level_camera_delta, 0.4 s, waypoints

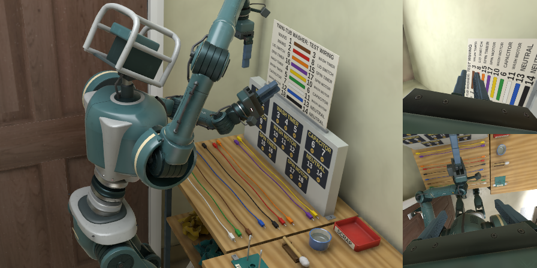R 127 569 1486, 0 100 0, 50 0 -87, 110. L 276 706 1582, 79 -55 26, 44 82 38, 17. Base. Camera 1149, 2 49 87, 100 -5 0

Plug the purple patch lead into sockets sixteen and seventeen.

R503503501500501500460 L500501503497499498500 B500500500
